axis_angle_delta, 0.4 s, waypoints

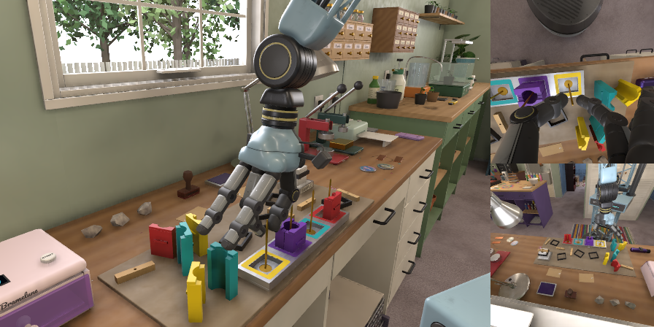R 524 187 115, -4 11 -99, -34 93 11, 14, tips 0 -20 176, 30 121 160, 0 18 178, -30 121 160. Camera 32 463 415, 86 -40 -32, -42 -91 1

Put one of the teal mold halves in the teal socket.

position: 0.9 2.1 4.3; rotation: -0.26 -0.04 -0.97 3.9; gripper: 1.9; thumb: 0.0 -0.4 0.0; index: 0.0 0.4 -0.4; middle: 0.0 0.4 0.0; ring: 0.0 0.5 -0.5
